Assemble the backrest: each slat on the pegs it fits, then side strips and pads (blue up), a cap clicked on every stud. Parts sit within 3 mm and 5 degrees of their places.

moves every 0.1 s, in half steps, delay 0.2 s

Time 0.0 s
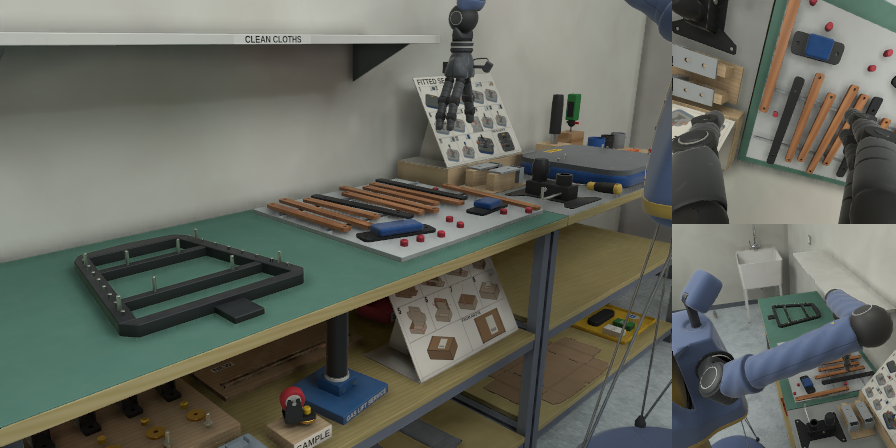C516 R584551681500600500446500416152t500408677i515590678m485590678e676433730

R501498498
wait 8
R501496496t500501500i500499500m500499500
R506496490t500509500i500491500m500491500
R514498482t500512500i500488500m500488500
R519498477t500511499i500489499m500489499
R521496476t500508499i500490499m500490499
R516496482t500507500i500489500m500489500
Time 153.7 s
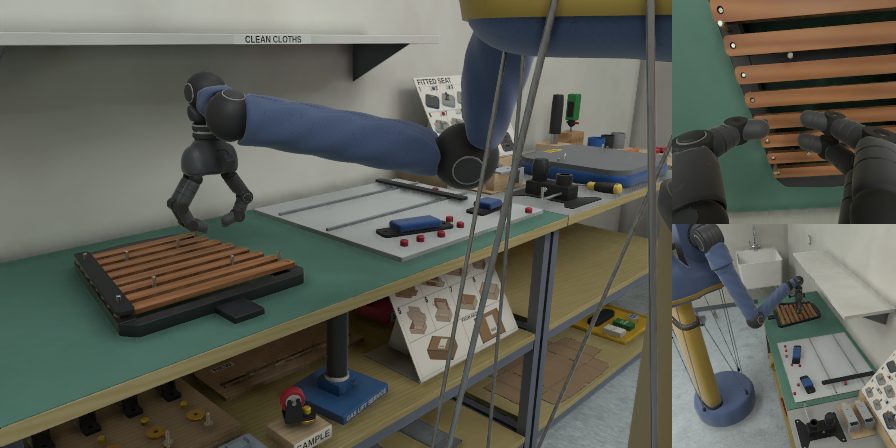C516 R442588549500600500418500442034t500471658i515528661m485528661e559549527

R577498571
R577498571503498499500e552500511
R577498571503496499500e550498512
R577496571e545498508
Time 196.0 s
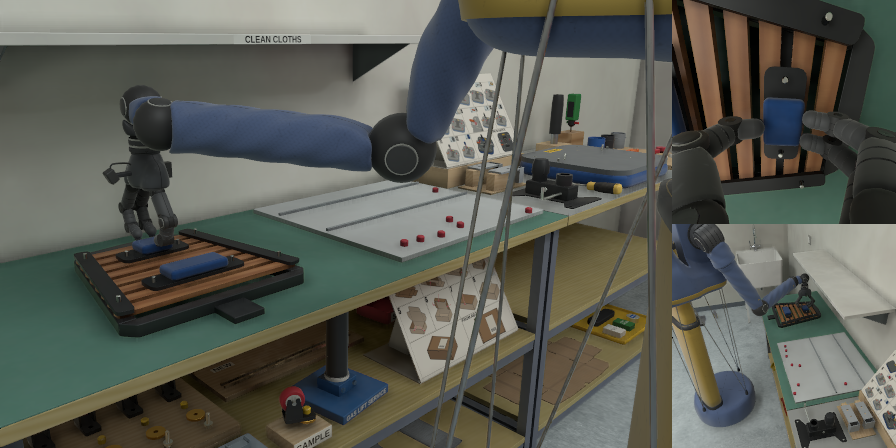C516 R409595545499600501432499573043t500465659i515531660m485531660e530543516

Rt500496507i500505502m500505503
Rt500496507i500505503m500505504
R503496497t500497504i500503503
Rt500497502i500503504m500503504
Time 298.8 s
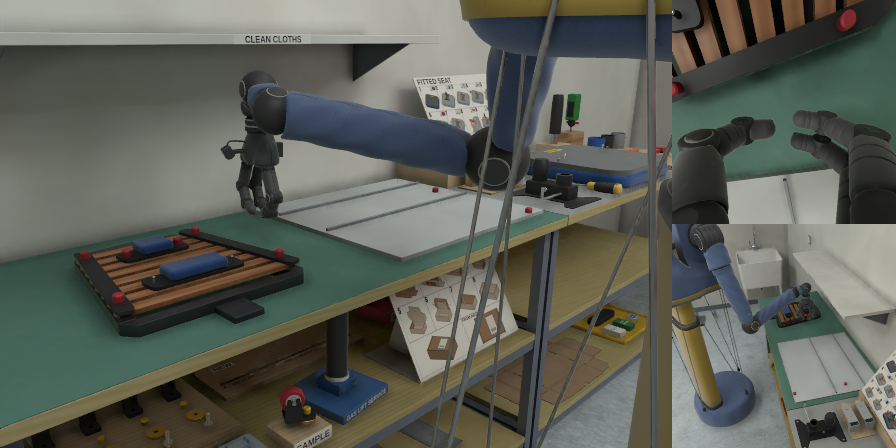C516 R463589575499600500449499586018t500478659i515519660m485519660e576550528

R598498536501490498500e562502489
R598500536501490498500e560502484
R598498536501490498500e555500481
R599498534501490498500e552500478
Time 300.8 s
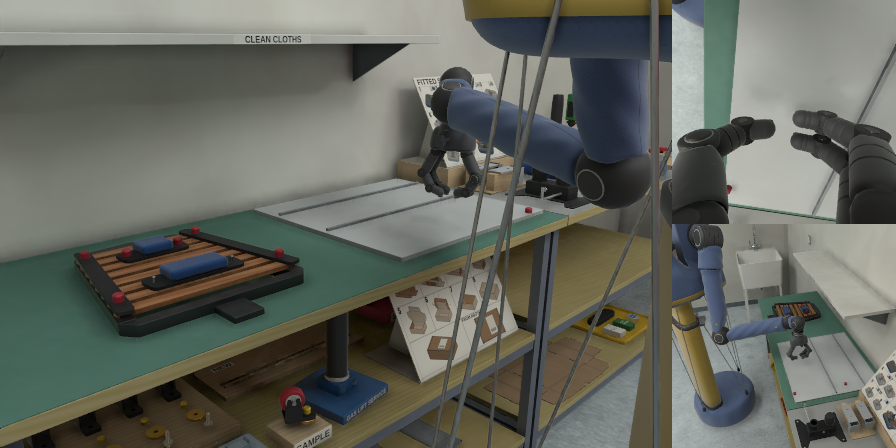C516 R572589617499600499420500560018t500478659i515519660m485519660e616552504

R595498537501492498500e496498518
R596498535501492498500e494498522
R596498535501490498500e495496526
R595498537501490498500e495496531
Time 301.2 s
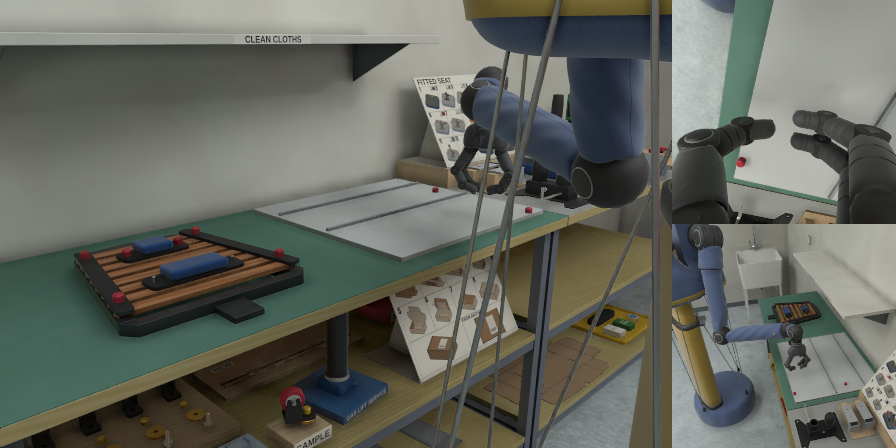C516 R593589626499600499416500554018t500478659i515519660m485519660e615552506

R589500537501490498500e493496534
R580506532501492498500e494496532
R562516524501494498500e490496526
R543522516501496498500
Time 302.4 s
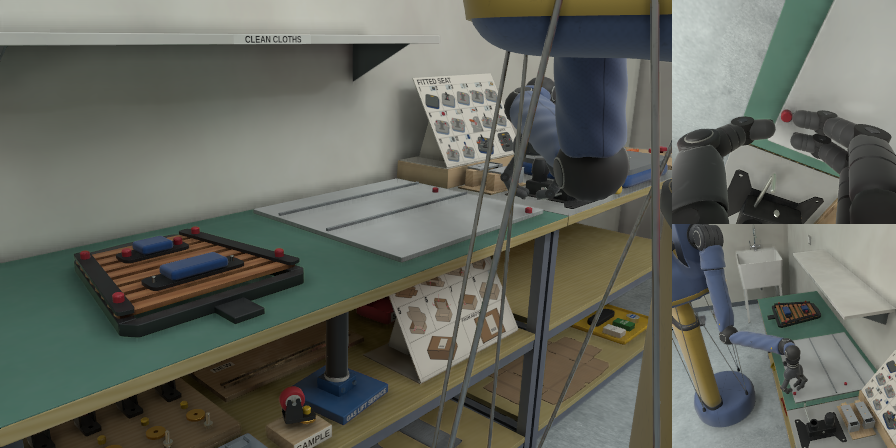C516 R625596638500600499410500544018t500478659i515519660m485519660e610551515

hold
hold
R498498499
hold
R498496499
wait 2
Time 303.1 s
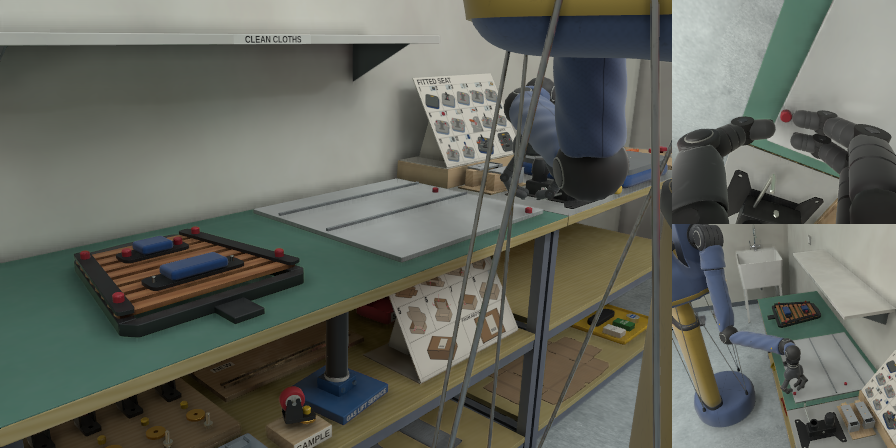C516 R625596638500600499410500544018t500478659i515519660m485519660e610551515

hold
R501508498502500501500
R501520498
R499526497
R499524497
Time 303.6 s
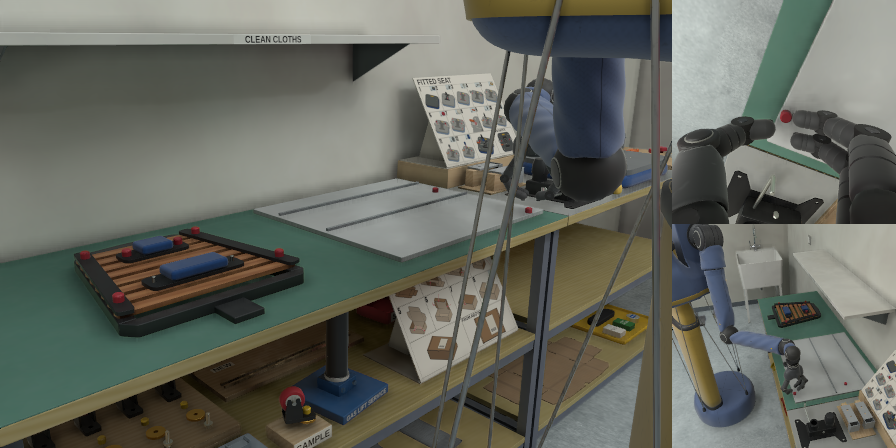C516 R625598638500600500410500544018t500478659i515519660m485519660e609551515

R499522497500502500500
R501518498
R501516498
R499512497
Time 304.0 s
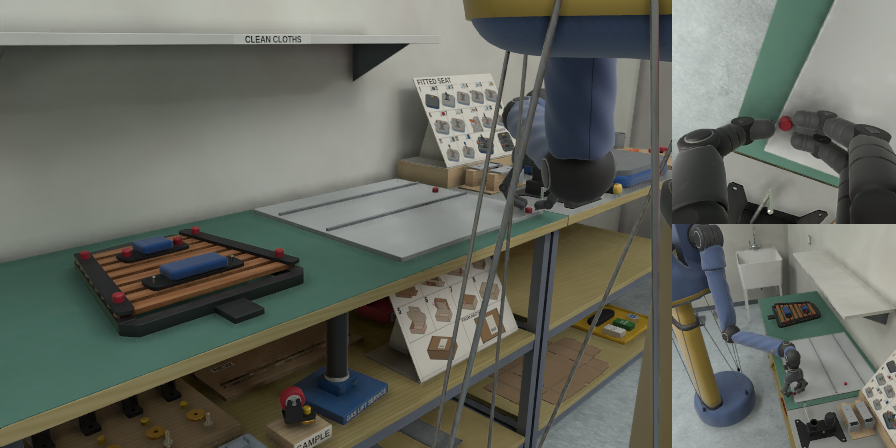C516 R625603638500600500410500544018t500478659i515519660m485519660e605552514

R499506497
hold
Ri500501501m500501501
hold
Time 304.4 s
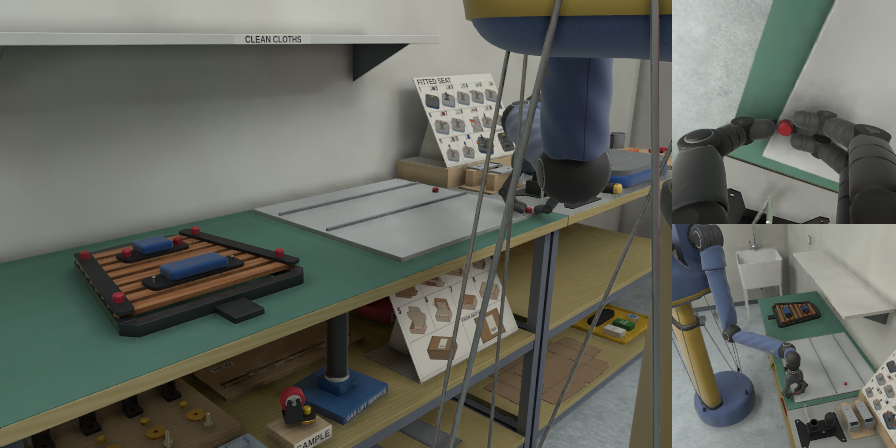C516 R625606638500600500410500544018t500478659i515519659m485519659e603552514

Rt500502500i500497501m500497501
Rt500505500i500496501m500496501
Rm500496501
Rt500500499i500495500m500495500
R501500498t500499499i500495500m500495500
Ri500495500m500495500
Ri500496501m500496501
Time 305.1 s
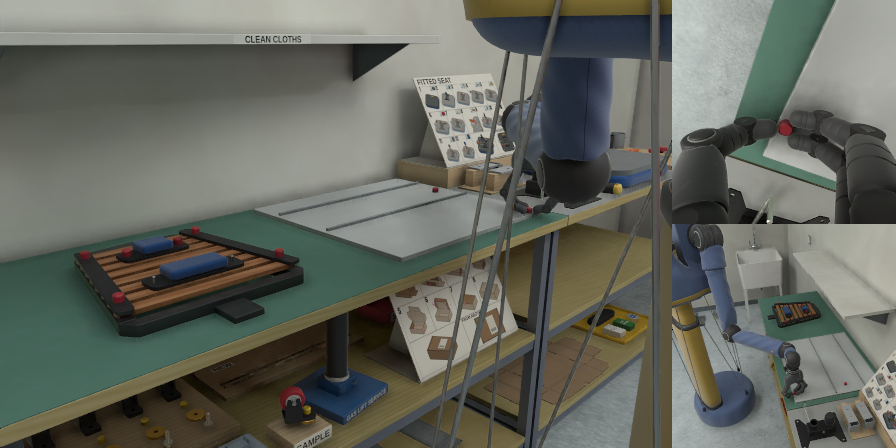C516 R625606638500600500410500544011t500481660i515515660m485515660e603552514

Ri500496501m500496501
Rt500502499i500501500m500501500
Rt500505498i500500499m500500499
Ri500500499m500500499
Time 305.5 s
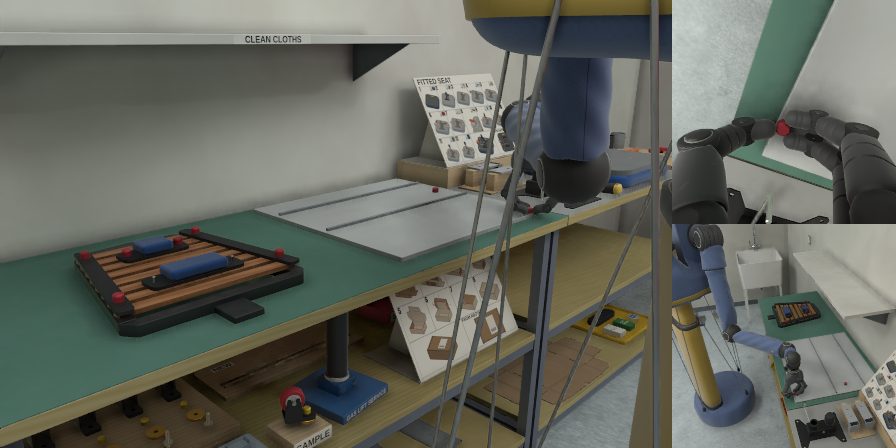C516 R625605639500600500410500544008t500479659i515510660m485510660e603552514

Ri500498499m500498499
Rt500504499
hold
hold
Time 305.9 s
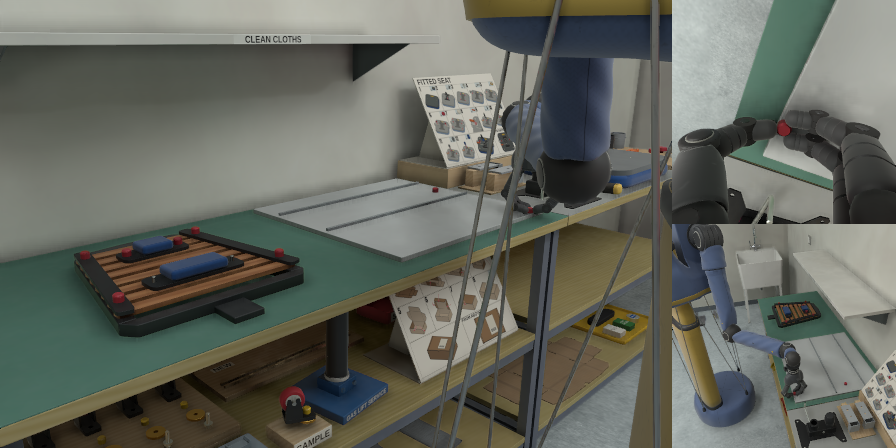C516 R625606638500600500410500544007t500481658i515510659m485510659e603552514

hold
R501482498
R499464497
R494446495
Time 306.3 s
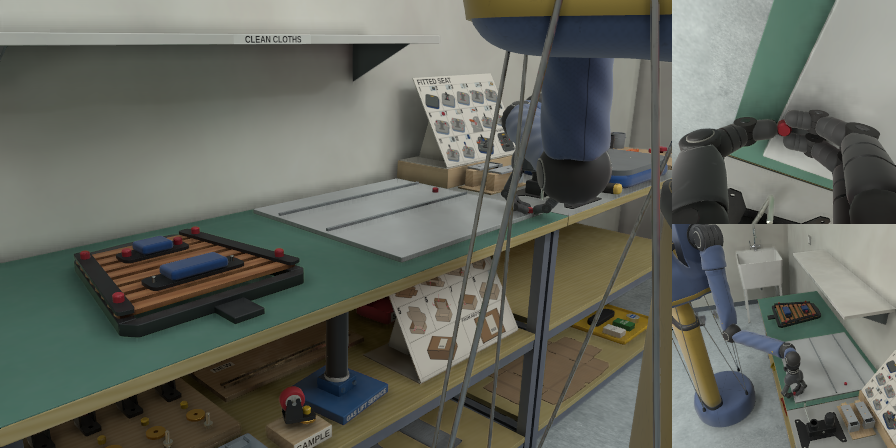C516 R625605638500600500410500544006t500481659i515510659m485510659e603552514

R485436489e534492502
R468440474e535494492
R445454461e525500479
R427474449e513504466
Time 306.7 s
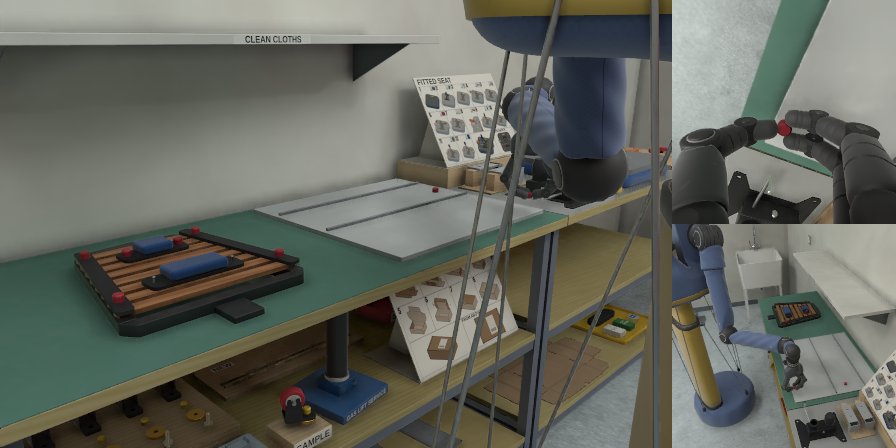C516 R622594637500600500410500544006t500482659i515510659m485510659e610551513

R414490443e503506460
R409496440e499506460
R409498440e498506462
R410498441e499504464
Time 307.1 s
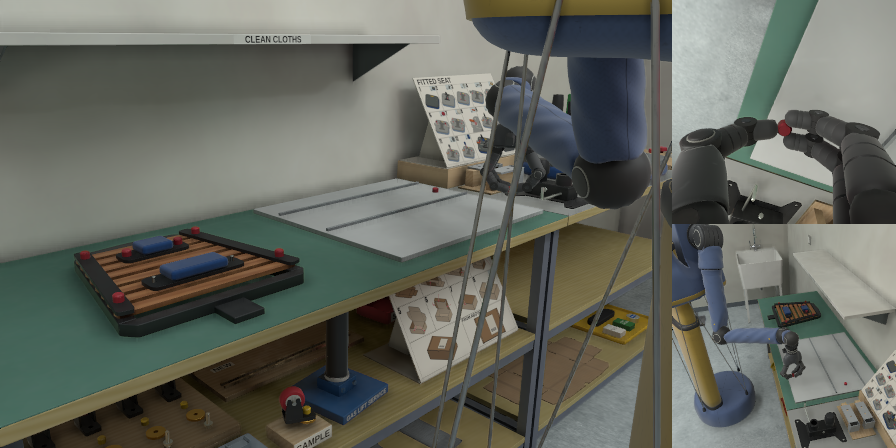C516 R606589626501600500410500544006t500482659i515510659m485510659e615552504

R409500438e500502467
R409498438e500502471
R411498439e500502476
R410498441e500502480
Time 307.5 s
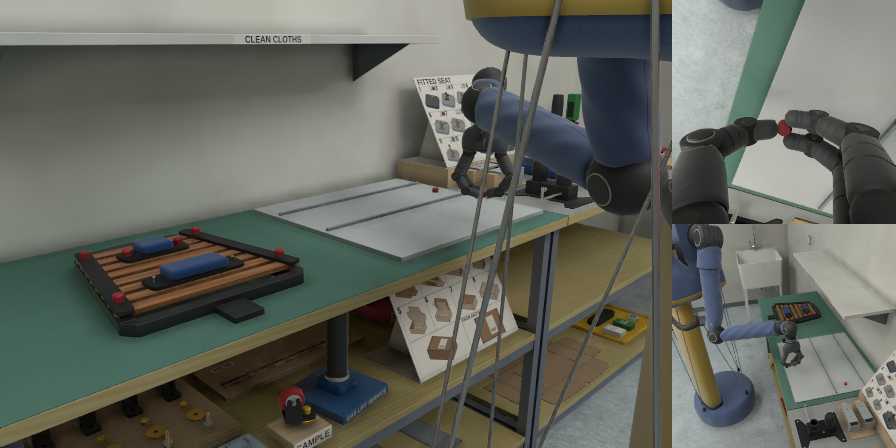C516 R586589613501600500410501544006t500482659i515510659m485510659e617552495

R409498440e500500485
R409498440e498500490
R409498440e498502495
R410498441e496502498
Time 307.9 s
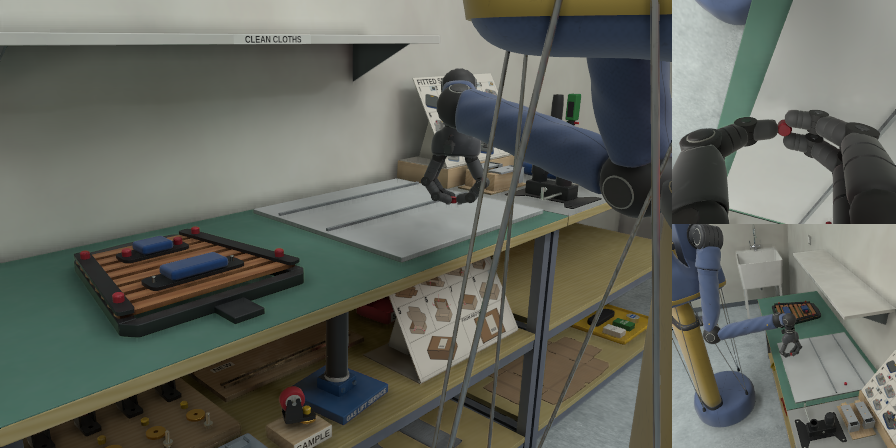C516 R566589600501600500410501544006t500482659i515510659m485510659e621552490

R410496441e494502504
R409498440e490502508
R409498440e488502512
R408496442e484504517
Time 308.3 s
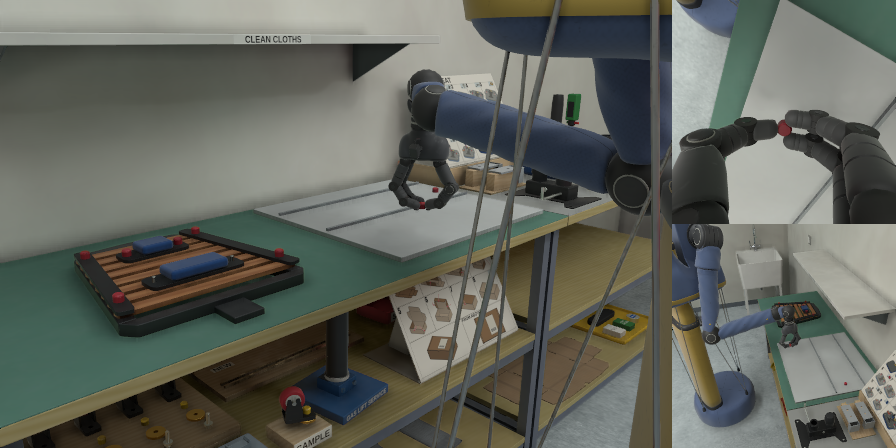C516 R546589587501600501410501544006t500482659i515510659m485510659e623551491

R408496442498498504500e478506519
R409498440
R409496440
R409496440
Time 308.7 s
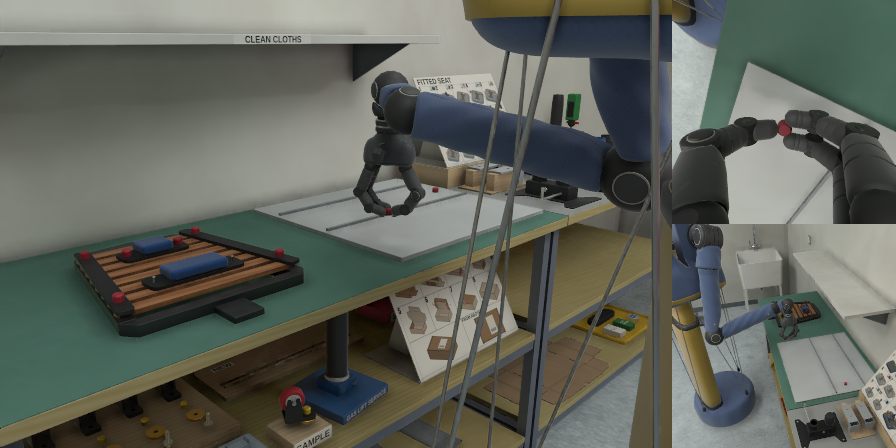C516 R526589574501600500410500544006t500482659i515510659m485510659e623551496

R408496442
R409498440
R409498440e448508527
R409496440
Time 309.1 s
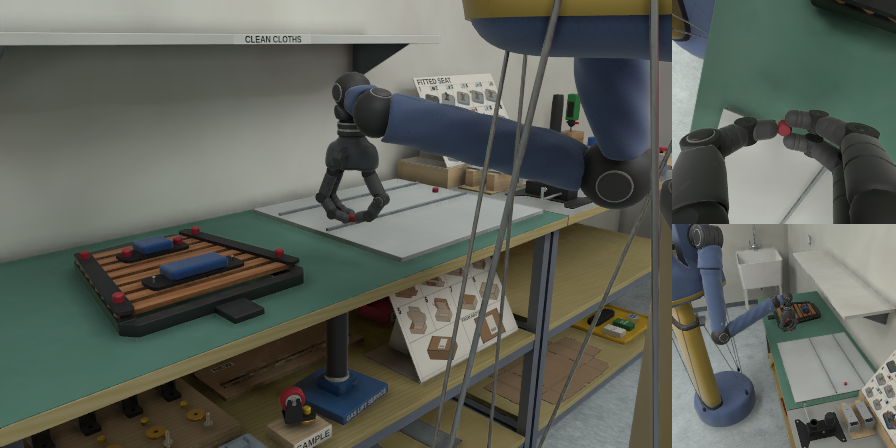C516 R506590561501600500410500544006t500482659i515510659m485510659e617551503

R409494440
R409496440
R409496440
R409496440
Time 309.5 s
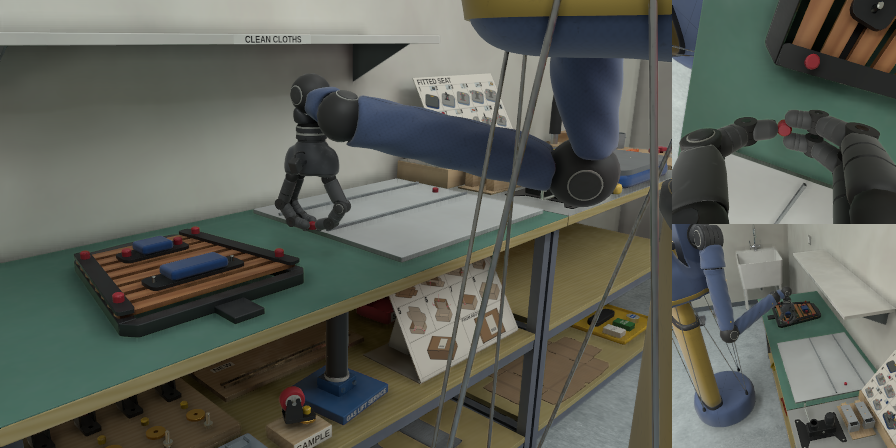C516 R487590548501600501410500544006t500482659i515510659m485510659e606553511

R409496440
R409496440
R409496440
R409496440e417500495
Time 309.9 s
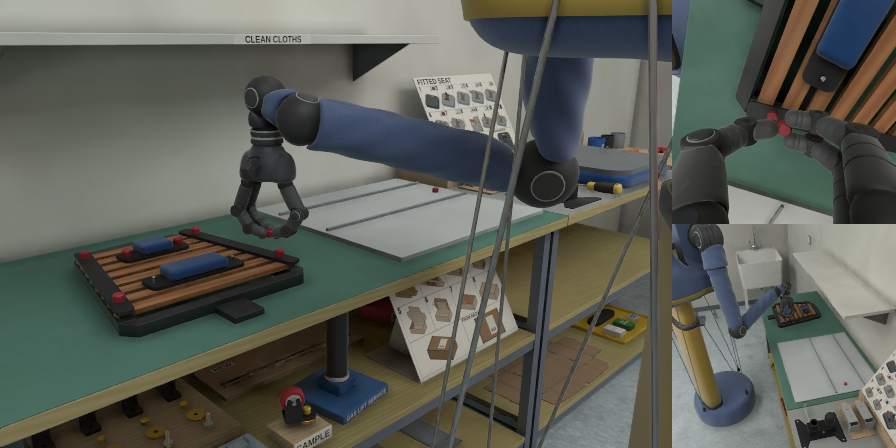C516 R467589535500600501410500544006t500482659i515510659m485510659e590554514

R409496438
R411496439
R413496440
R418498444
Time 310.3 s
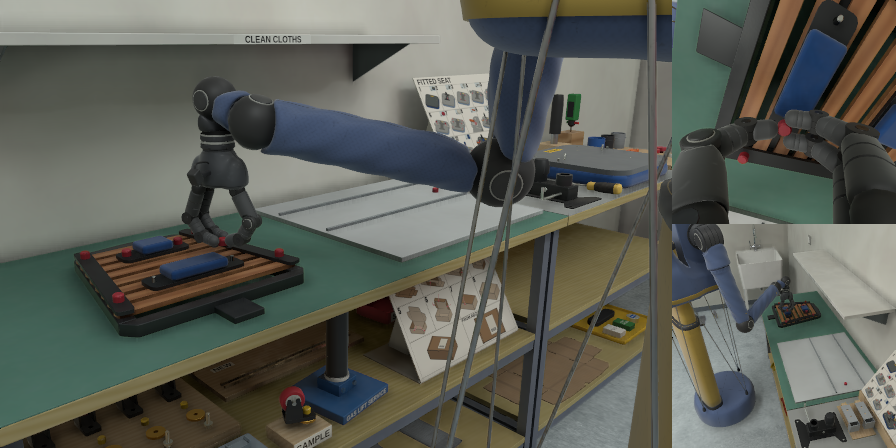C516 R446590522501600500410500544006t500482659i515510659m485510659e572553514

R424498450
R437500455
R451504467
R469510477
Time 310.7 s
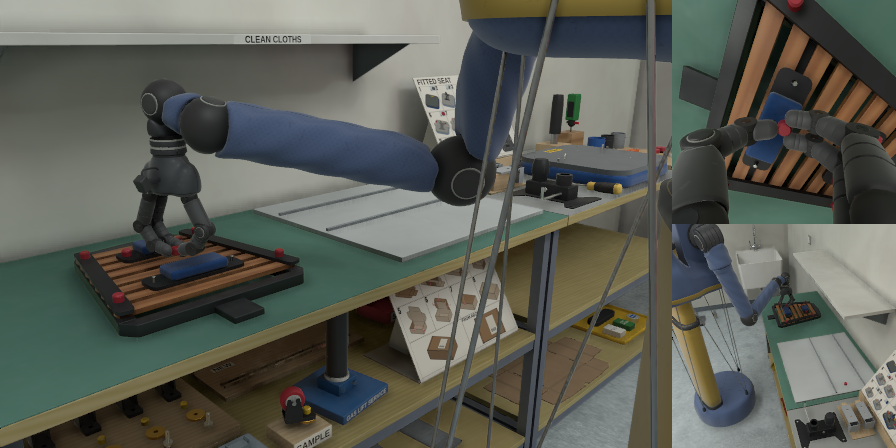C516 R428590511500600500410500544006t500482659i515510659m485510659e554552510

R484512486
hold
R502500496
hold
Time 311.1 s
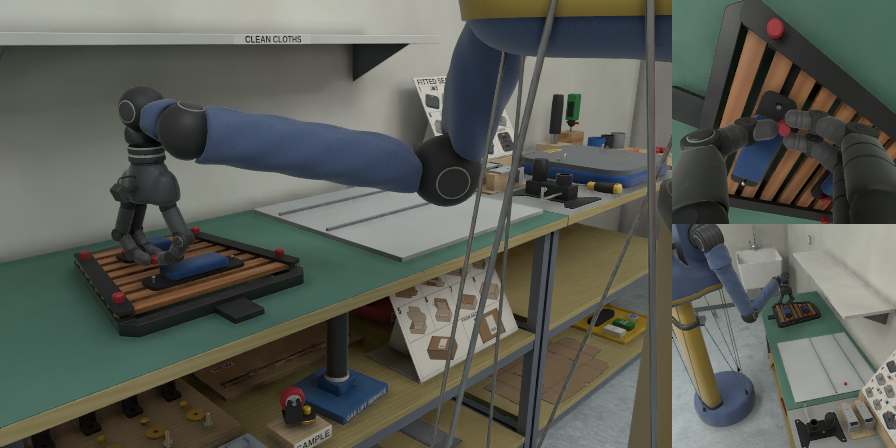C516 R422592506500600500410500544006t500482659i515510659m485510659e547551506

R501498498
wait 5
R503498497
hold
hold
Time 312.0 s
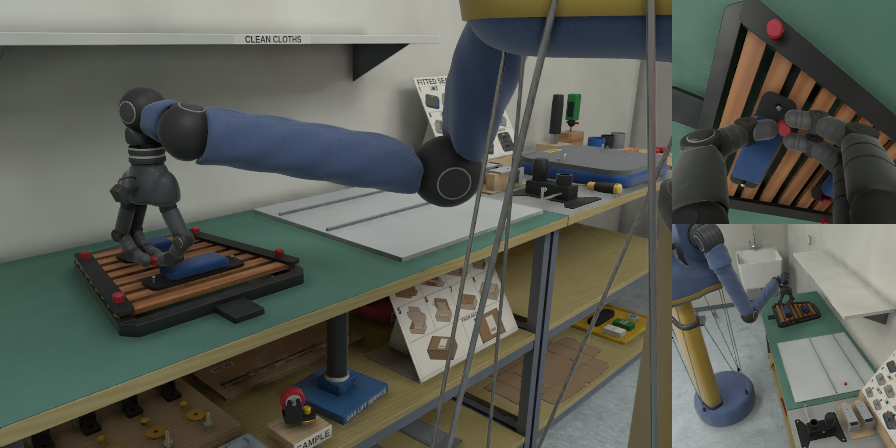C516 R422593506500600500410500544006t500482659i515510659m485510659e547551505

hold
R501502487
R502506477501500498500
R503510475
R502512481
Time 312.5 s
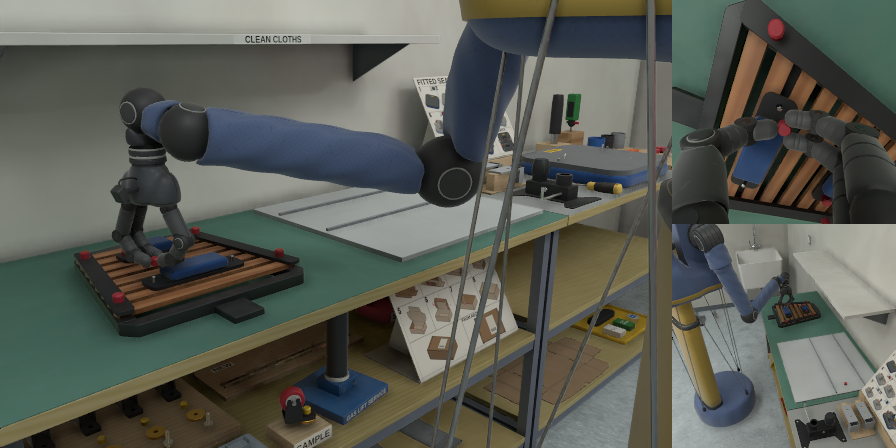C516 R422593506500600500410500544006t500482659i515510659m485510659e548551505

R501514487
R501514494
R501512498
R501510498
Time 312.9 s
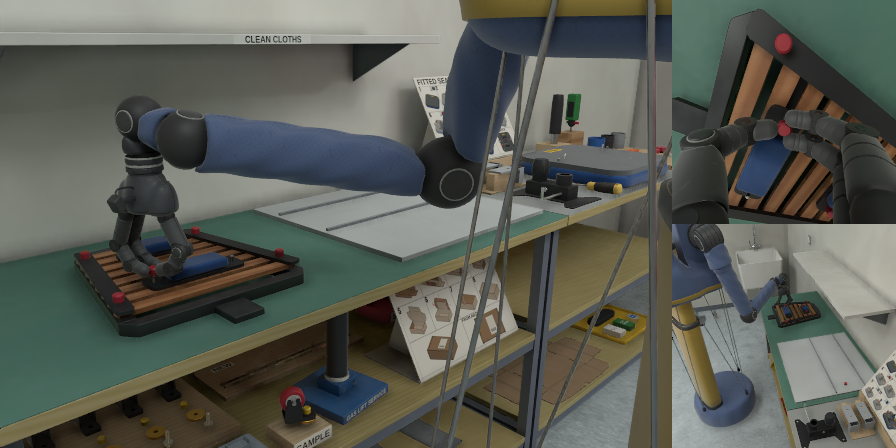C516 R423596502501600500410500544006t500482659i515510659m485510659e548551503

R501506498
hold
hold
Rm500498500
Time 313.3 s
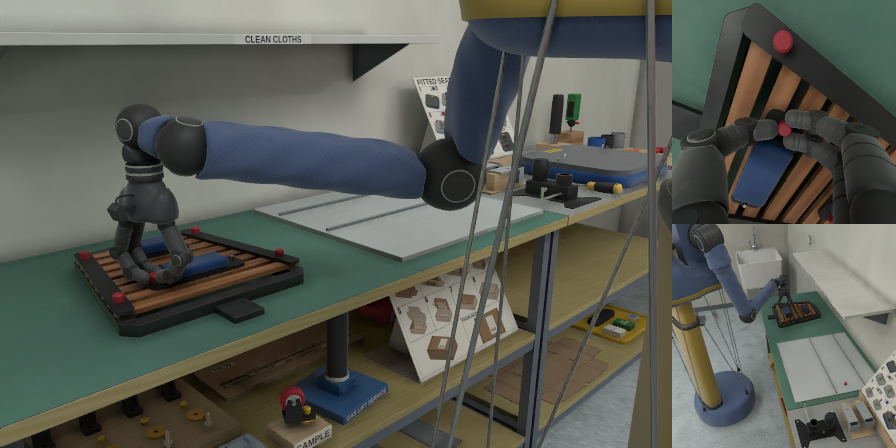C516 R423599502501600500410501544006t500482659i515510659m485510659e548552502

Rt500501500i500499500m500499500
Rt500499500i500501500m500501500
Rt500498500i500502500m500502500
Rt500496500i500504500m500504500
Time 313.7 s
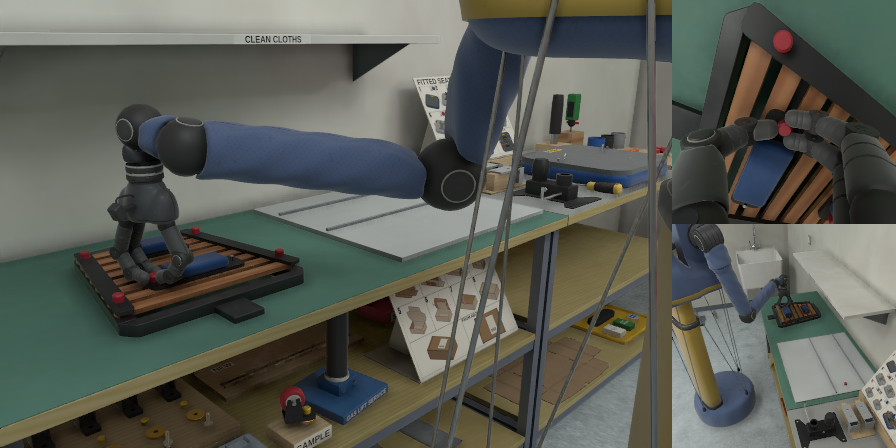C516 R423599502501600500410500544006t500482659i515511660m485510660e548552502

hold
hold
hold
R501494498t500499500
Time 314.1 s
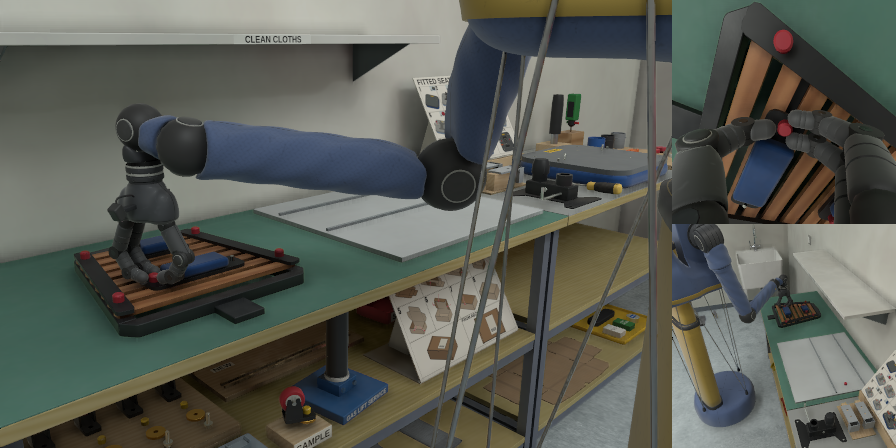C516 R423599502501600500410500544013t500478659i515514660m485514660e548552502

R501484498
R501474498
R493470501t500501500i500502500m500502500
R486476507t500503500m500503500
R486494507i500502500
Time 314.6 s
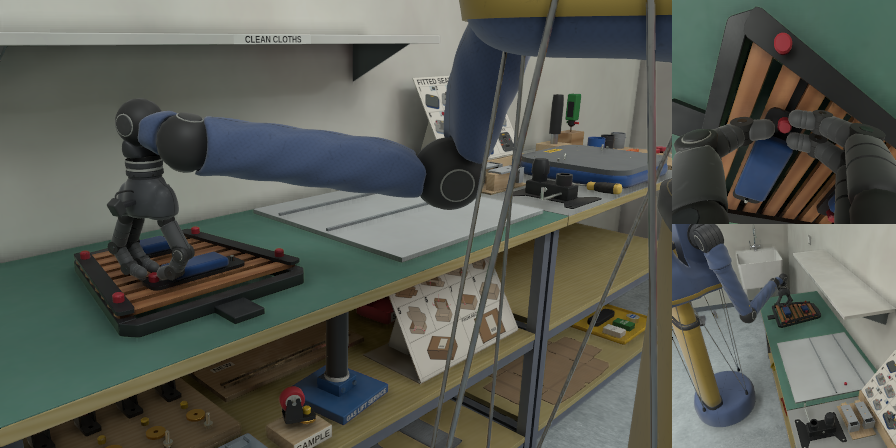C516 R422596502500600500410500544014t500478659i515515660m485514660e548551503

R492512503i500502500
R496520500t500501500
R499522497
R501526498
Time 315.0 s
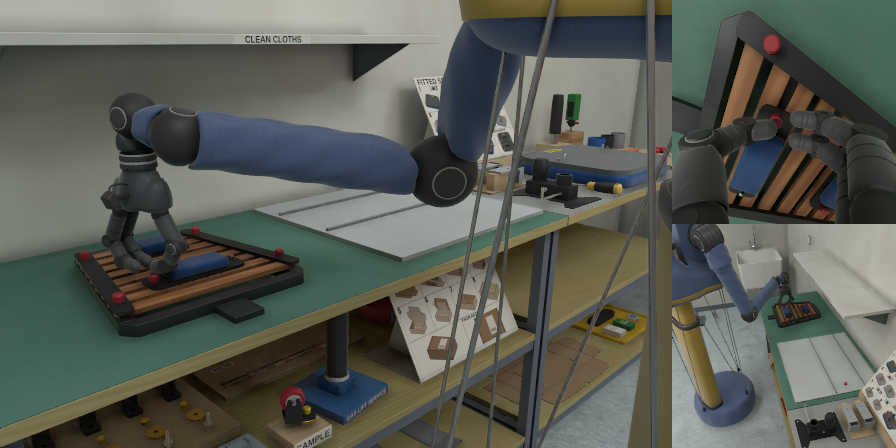C516 R420595503501600500410501544014t500480658i515517660m485517660e545551503

R500534500t500500503
R497538501t500500505
R497540501
R496540500t500500508
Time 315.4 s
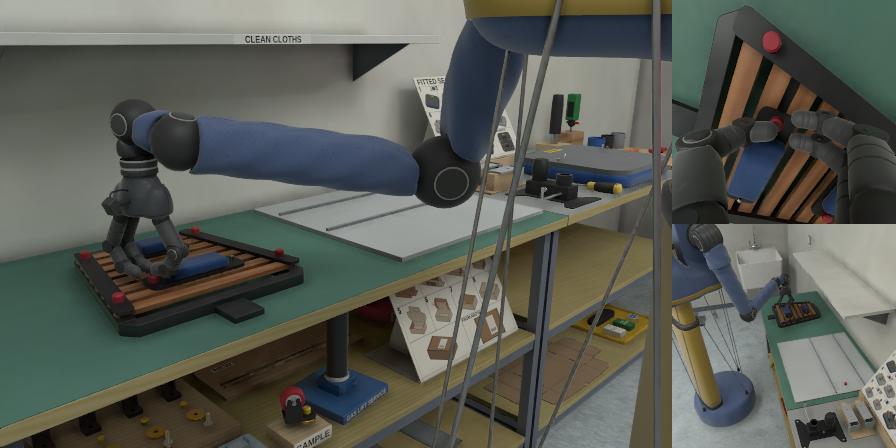C516 R420597503501600500410501544014t500481653i515518660m485517660e545551501

Rt500500510
Rt500500512
Rt500499513
Rt500499514
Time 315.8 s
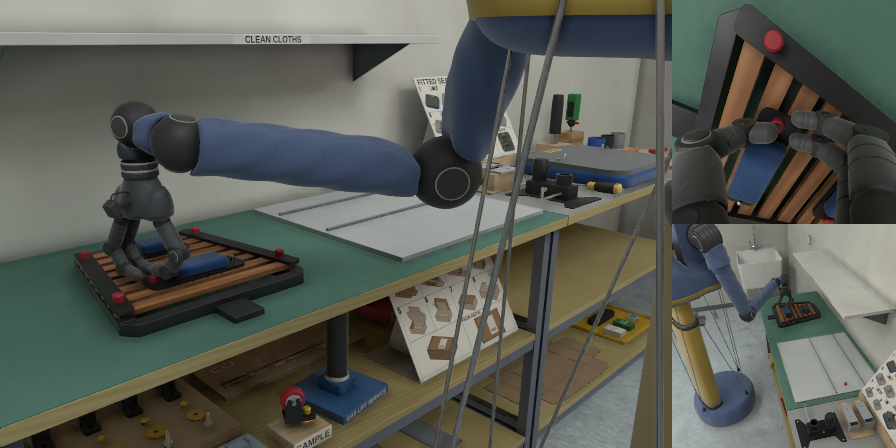C516 R420598503501600499410501543013t500482651i515518660m485517660e545551500

Rt500498515
Rt500498515
Rt500497515
R493540501t500494514i500502500m500502500
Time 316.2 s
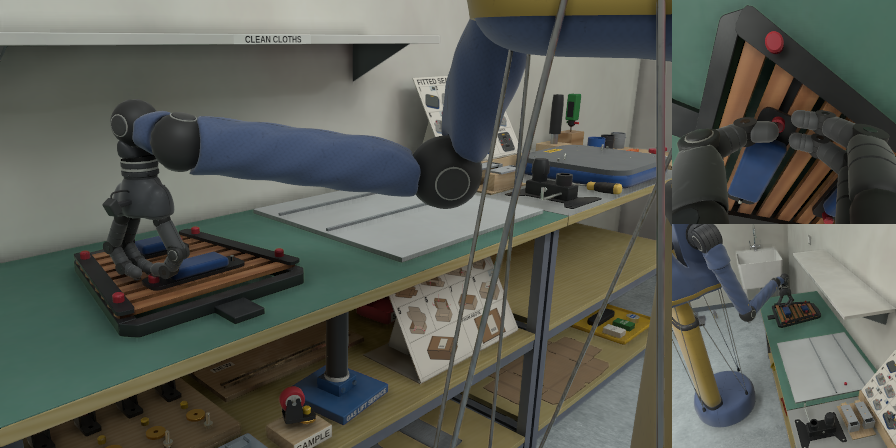C516 R420597503501600499410501543012t500482653i515518660m485517660e545551501

R493530501t500493514
R495514502t500492514m500502500
R497492501t500493512
R503474503t500492510e508498521
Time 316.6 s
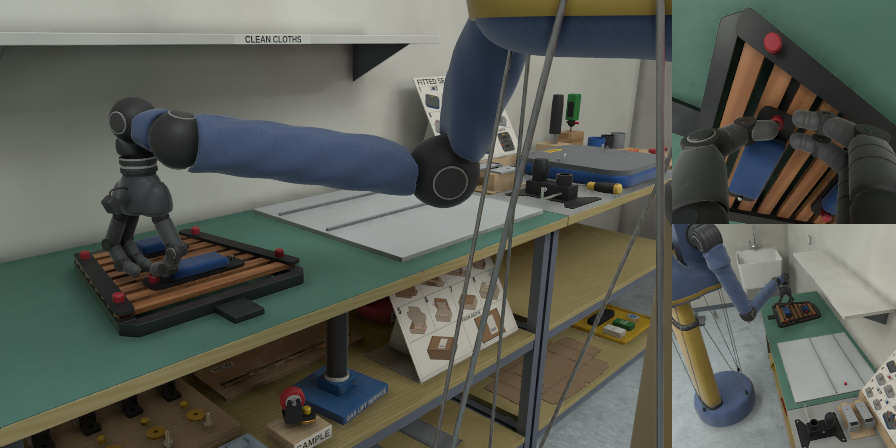C516 R420596503502600499410502543015t500481658i515519660m485519660e544551501

R524470524501504503500t500491507e522500530
R548472549501506503500t500495501e541504534
R562480566501508503500t500501494e552506531
R567492575500508500500t500504492e556506526
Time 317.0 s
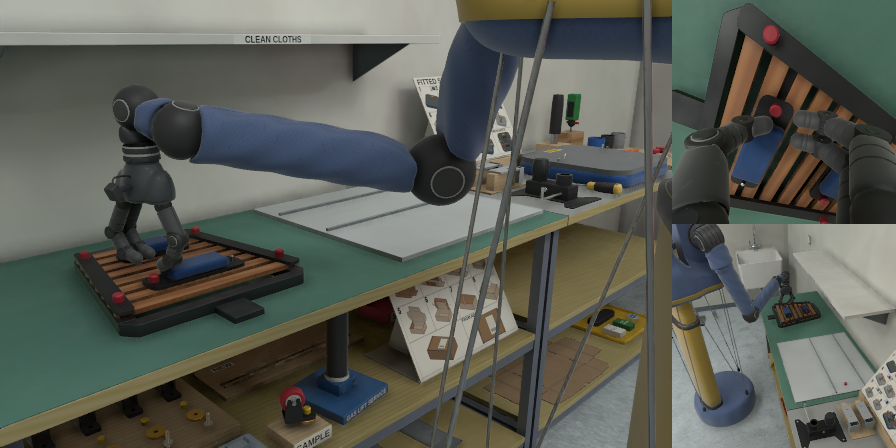C516 R422591507501600500411501545023t500474669i515520660m485519660e545551506

R565498578500510500500e554504522
R564500580500510500500t500504494
R565500578501508498500
R567498579503508499500t500501498
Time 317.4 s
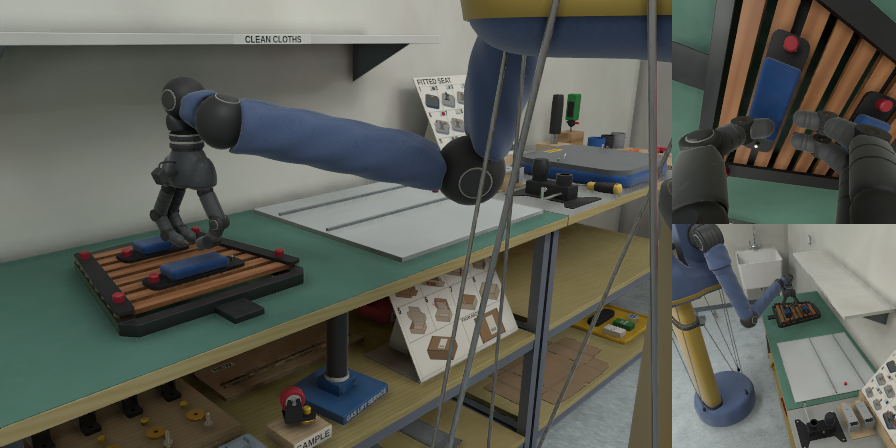C516 R437589525499600500414500551020t500477662i515520660m485519660e558552513

R567498579503510499500
R567498579501510498500
R567498579501510498500
R565498578503508499500e541498517
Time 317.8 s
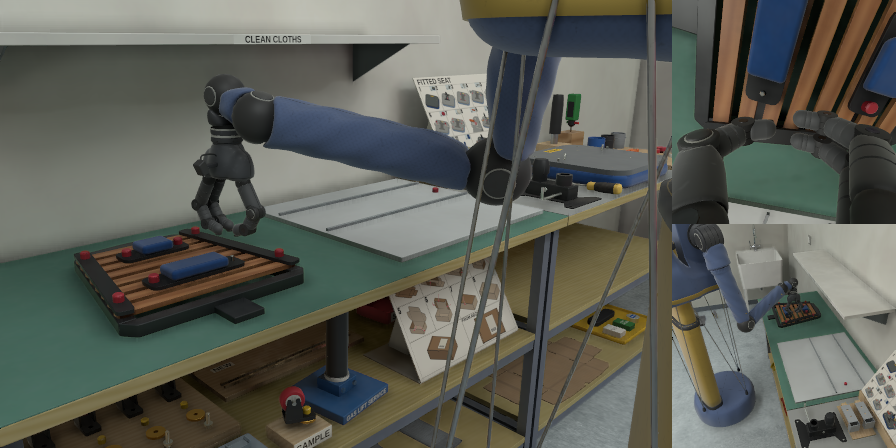C516 R451589543500600500418500557018t500479659i515520660m485519660e571553516

R565500578503508499500e537498515
R567498579501510498500e533498509
R566498577501510498500e530498507
R565498578503508499500e527498508
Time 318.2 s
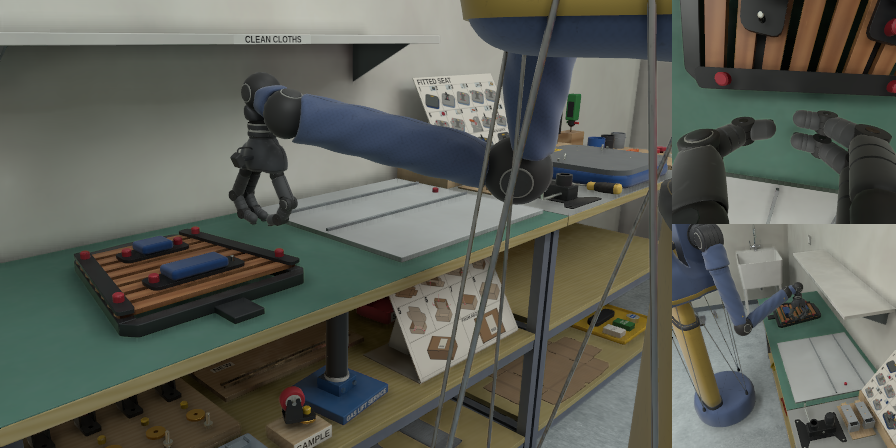C516 R466589561500600500422500563018t500479659i515520660m485519660e580553518

R567498579503508499500e525498507
R567496579501510498500e520498509
R565498578501510498500e516498509
R565498578503508499500e514498509
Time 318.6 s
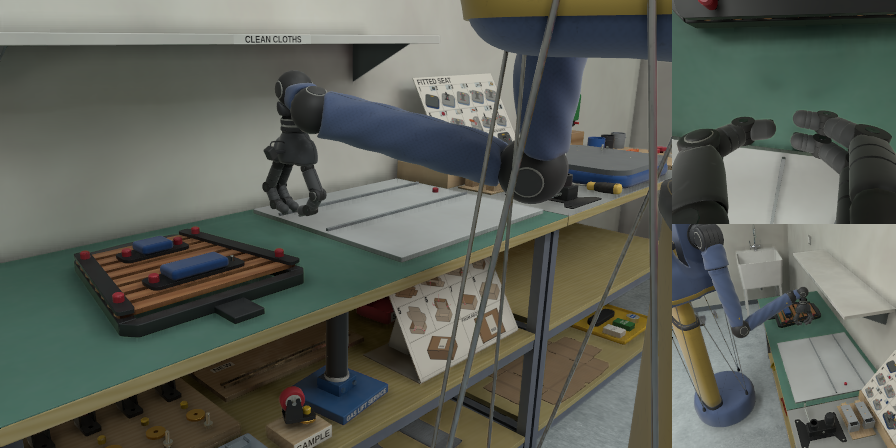C516 R482589581500600499427500569018t500479659i515520660m485519660e588553518

R567498579503508499500e510496511
R567498579503510499500e507496514
R564496580503510499500e503496517
R564496580501510498500e501494518
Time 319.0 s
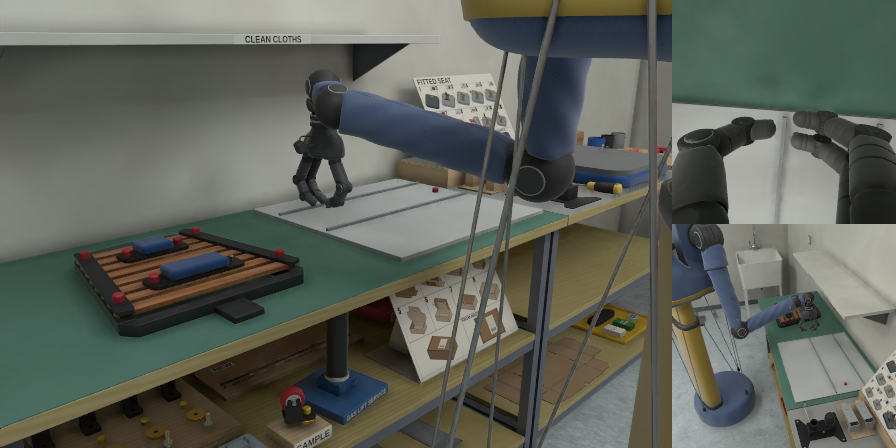C516 R495589597499600499431500573018t500479659i515520660m485519660e590553519

R565496578501510498500e497494521
R567498579503508499500e497494521
R567496579503508499500
R565496578501510498500
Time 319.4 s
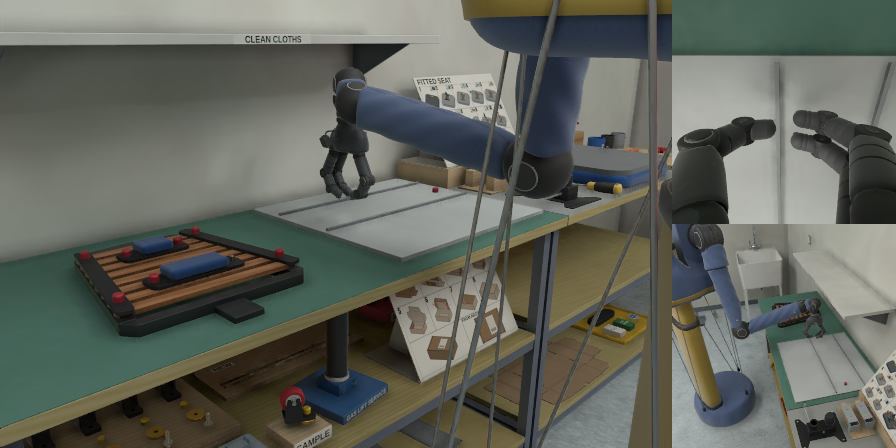C516 R510589615499600499437500578018t500479659i515520660m485519660e590552522

R565498578501510498500
R565496578503508499500
R565496578503508499500
R567496579503510499500
